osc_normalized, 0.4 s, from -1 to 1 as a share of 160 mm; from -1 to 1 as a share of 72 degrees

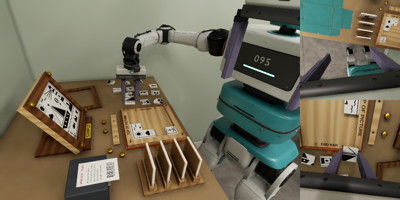R 398 -403 932, 5 -2 -100, 94 -35 5, 47. L 358 105 1237, 0 0 -100, 0 -100 0, 128. Base. Camera 708 259 1391, -46 -71 -53, -85 52 5

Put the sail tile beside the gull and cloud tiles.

[-0.037, 0.560, -0.001, -0.008, -0.022, 0.023, 0.42, 0.000, 0.000, 0.000, 0.000, 0.000, 0.000, -1.00, 0.000, 0.000, 0.000]
